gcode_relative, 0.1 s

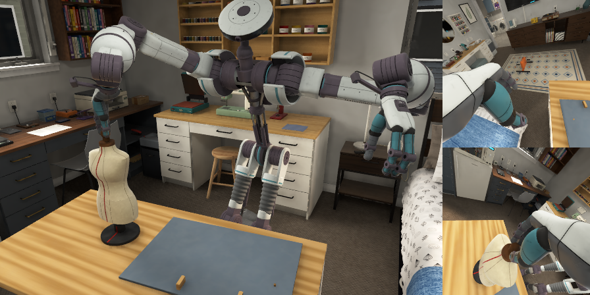R 757 -141 431, 2 0 -100, -46 -89 -1, 22, tips 21 36 153, 35 78 155, 9 80 154. L 502 689 429, 16 -17 -97, -73 -69 0, 76, tips 21 -10 154, 30 -106 155, 6 -106 155. Camera 1344 821 754, -74 -57 -35, -60 80 -2

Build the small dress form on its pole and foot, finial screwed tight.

T1 G91 G1 X-0.3 Y0.1 Z-0.4 A0.1 B0.0 C-12.0 S7.3
T2 G91 G1 X0.1 Y0.0 Z0.0 A0.0 B0.0 C0.0 S76.2
